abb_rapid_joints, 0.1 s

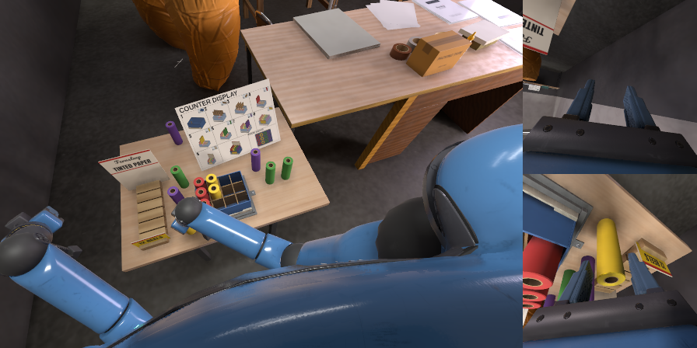R joints -46 10 91 -1 -77 2, 436 149 976, 29 28 -91, -69 72 0, 56. L joints 32 -3 133 0 -78 0, 475 458 1189, 68 41 -60, -52 86 0, 47. Torso joints 845. Base. Camera 94 -23 1755, 48 -17 -86, -34 -94 0
T_ROB_R: MoveAbsJ [-46.1,10.0,90.6,-0.9,-76.7,2.1], vmax, fine, tool0;
T_ROB_R: g_MoveTo 56.4;
T_ROB_L: MoveAbsJ [31.8,-2.7,133.4,0.5,-77.7,-0.5], vmax, fine, tool0;
T_ROB_L: g_MoveTo 46.9;
Set_torso [844.7];
Set_base [0.0,0.0,0.0];

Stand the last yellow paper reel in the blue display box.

T_ROB_R: g_MoveTo 16.4;
Set_base [0.0,0.1,0.0];
